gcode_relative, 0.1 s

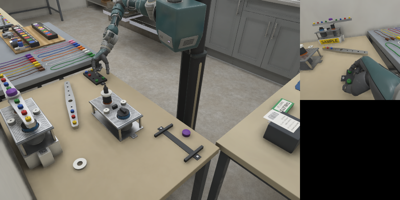R 417 -121 848, 4 70 -72, 100 -3 3, 27, tips 14 18 126, 15 79 128, 5 43 84, -10 40 65, -21 39 59. Base. Camera 666 937 1458, -36 -71 -60, -89 46 -1

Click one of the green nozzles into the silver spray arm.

G91 G1 X0.0 Y0.0 Z0.0 A0.0 B0.0 C0.0 S91.7
M100 (thumb) 0.4 -3.9 -1.7
M100 (index) -0.4 5.6 -1.4
M100 (middle) 1.1 22.0 1.4
